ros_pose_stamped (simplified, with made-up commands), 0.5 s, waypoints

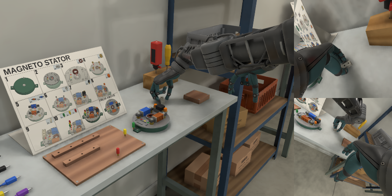R 384 -30 109, 0 0 -100, 100 0 0, 86, tips 15 -4 125, 24 97 125, 6 98 125, -10 40 66. L 696 89 23, -1 0 -100, -57 -82 0, 27, tips 15 -26 125, 24 -68 126, 6 -68 125, -10 -40 66. Base. Camera -139 861 529, 70 -58 -41, -63 -77 1
right_pose: {position: {x: 0.3837, y: -0.0304, z: 0.1086}, orientation: {x: -0.706, y: -0.709, z: 0.000, w: 0.001}}
right_gripper: {position: 0.0863}
right_thumb: {thumb_x: 0.0152, thumb_y: -0.0040, thumb_z: 0.1245}
right_index: {index_x: 0.0236, index_y: 0.0970, index_z: 0.1253}
right_middle: {middle_x: 0.0063, middle_y: 0.0976, middle_z: 0.1250}
right_ring: {ring_x: -0.0100, ring_y: 0.0403, ring_z: 0.0656}
left_pose: {position: {x: 0.6963, y: 0.0892, z: 0.0228}, orientation: {x: -0.954, y: 0.299, z: 0.003, w: 0.001}}
left_gripper: {position: 0.0267}
left_thumb: {thumb_x: 0.0146, thumb_y: -0.0263, thumb_z: 0.1246}
left_index: {index_x: 0.0236, index_y: -0.0679, index_z: 0.1257}
left_middle: {middle_x: 0.0062, middle_y: -0.0681, middle_z: 0.1250}
left_ring: {ring_x: -0.0099, ring_y: -0.0403, ring_z: 0.0660}
base: {forward: 0.0000, left: 0.0000, turn_left: 0.000}

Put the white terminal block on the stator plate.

right_pose: {position: {x: 0.3838, y: -0.0303, z: 0.1086}, orientation: {x: -0.705, y: -0.709, z: 0.000, w: 0.001}}
right_gripper: {position: 0.0862}
right_thumb: {thumb_x: 0.0152, thumb_y: -0.0040, thumb_z: 0.1244}
right_index: {index_x: 0.0241, index_y: 0.0975, index_z: 0.1253}
right_middle: {middle_x: 0.0057, middle_y: 0.0976, middle_z: 0.1248}
right_ring: {ring_x: -0.0100, ring_y: 0.0403, ring_z: 0.0659}
left_pose: {position: {x: 0.6963, y: 0.0892, z: 0.0188}, orientation: {x: -0.954, y: 0.299, z: 0.003, w: 0.001}}
left_gripper: {position: 0.0246}
left_thumb: {thumb_x: 0.0146, thumb_y: -0.0292, thumb_z: 0.1247}
left_index: {index_x: 0.0236, index_y: -0.0650, index_z: 0.1257}
left_middle: {middle_x: 0.0062, middle_y: -0.0656, middle_z: 0.1250}
left_ring: {ring_x: -0.0099, ring_y: -0.0403, ring_z: 0.0661}
base: {forward: 0.0000, left: -0.0001, turn_left: 0.000}
